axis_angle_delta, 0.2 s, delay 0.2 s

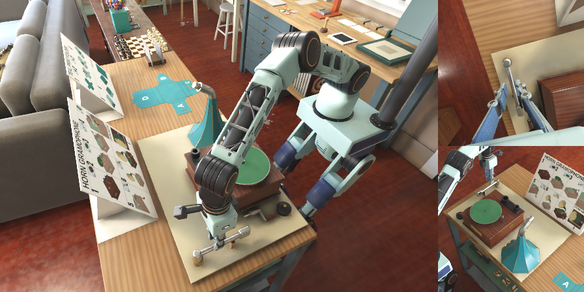R 630 229 112, 0 0 -100, 0 -100 0, 22. Base. Camera 767 506 794, -32 -62 -72, -90 44 1

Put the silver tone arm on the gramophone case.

position: 0.1 -0.1 -3.4; rotation: -0.14 0.99 0.00 0.7; gripper: 4.0
base: 0.0 0.0 0.0
